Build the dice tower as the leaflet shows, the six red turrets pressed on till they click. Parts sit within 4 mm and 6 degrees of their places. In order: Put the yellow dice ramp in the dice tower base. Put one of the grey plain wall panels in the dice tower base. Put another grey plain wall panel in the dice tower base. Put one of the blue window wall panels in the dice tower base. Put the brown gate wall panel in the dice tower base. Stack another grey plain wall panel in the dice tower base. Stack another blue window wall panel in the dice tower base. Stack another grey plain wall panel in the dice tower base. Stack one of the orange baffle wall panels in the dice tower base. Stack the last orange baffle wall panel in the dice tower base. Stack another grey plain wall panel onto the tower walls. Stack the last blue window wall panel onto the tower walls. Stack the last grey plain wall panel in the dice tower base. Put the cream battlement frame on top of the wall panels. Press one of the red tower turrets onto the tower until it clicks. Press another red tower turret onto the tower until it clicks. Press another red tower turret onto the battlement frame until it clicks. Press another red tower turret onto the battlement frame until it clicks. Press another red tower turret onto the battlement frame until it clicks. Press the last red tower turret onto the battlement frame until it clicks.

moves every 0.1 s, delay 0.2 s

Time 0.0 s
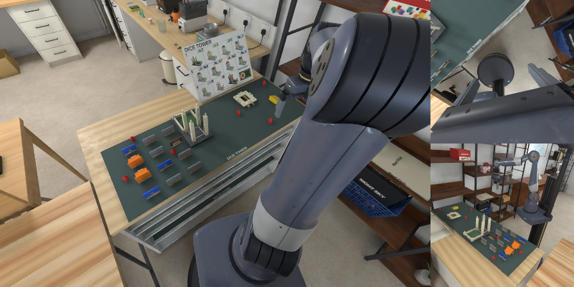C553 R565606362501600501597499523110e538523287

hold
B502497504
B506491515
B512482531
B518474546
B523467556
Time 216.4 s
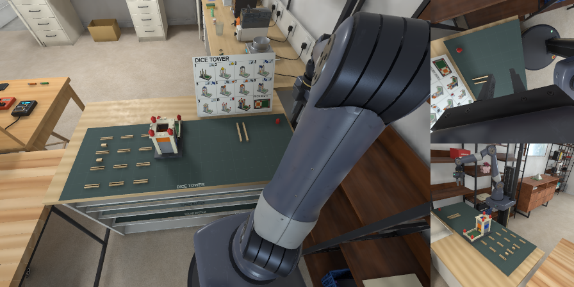C553 R571614365500600500516500401035e540525294

hold
hold
hold
hold
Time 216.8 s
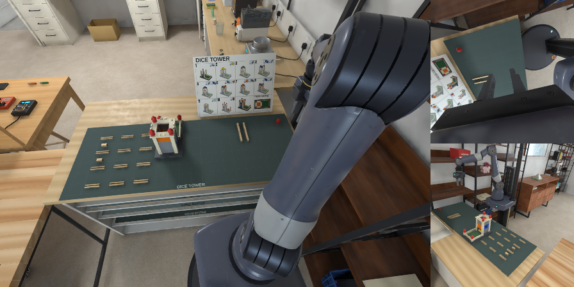C553 R572614365500600500516500401035e542525294

R501500506
R503502515500498500500
R506508529500493500500
R509515539500487500500
R510522545500481500500
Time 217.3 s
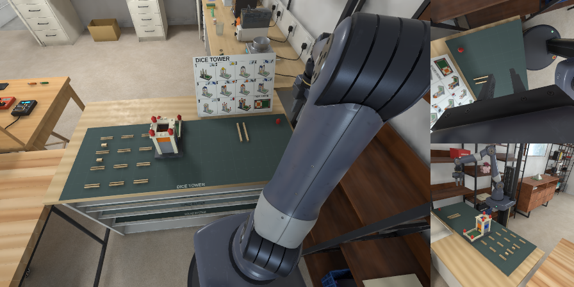C553 R572614369500600500517500401035e543526297

R510527546501476500500
R509531544501473500500
R509535543501472500500
R509537540501473500500
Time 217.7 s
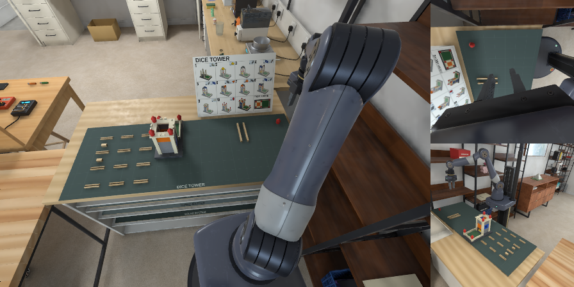C553 R576623387500600499542499409035e548535314

R508539537501473500500
R507541534502473500500
R507543532502475500500
R506545528501481500500
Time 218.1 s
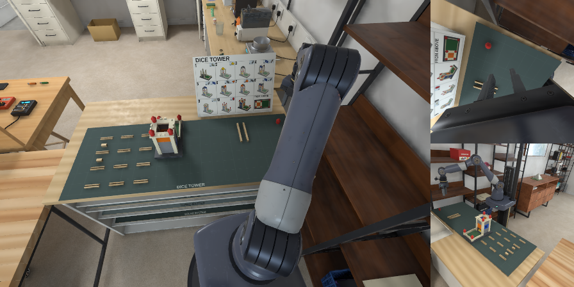C553 R580639405500600499575500434035e554551331

R505545523501488500500
R503537514501494499500
R502530507
R501518503
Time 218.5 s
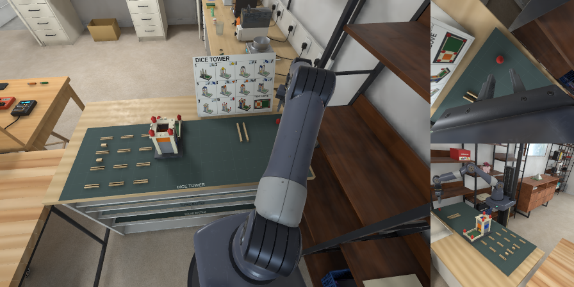C553 R582658418500600500591500458035e557570343

R500509501
R500503499
hold
R500499499
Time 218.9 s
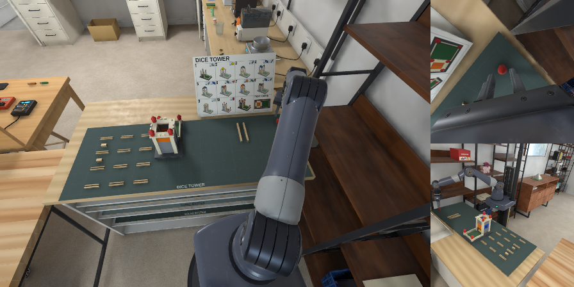C553 R583668420501600501592500460035e558577346

hold
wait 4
R500498498
hold
R500499499
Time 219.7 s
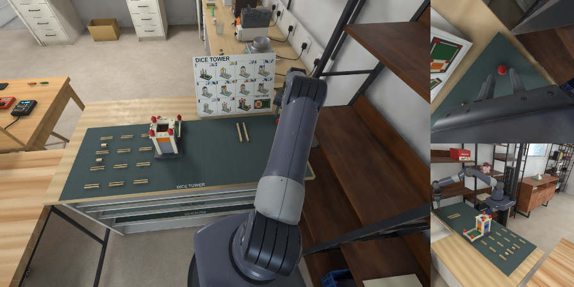C553 R583668420501600501592500460035e558577346

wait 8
R499505499
R499511499500501501500
R500516499
R501517499
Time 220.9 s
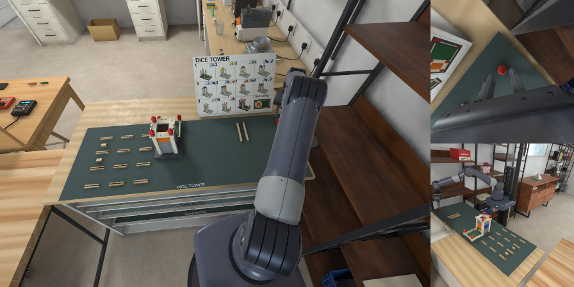C553 R583669420501600501592500460035e558577346

R500513499
R499508499
hold
R500500499
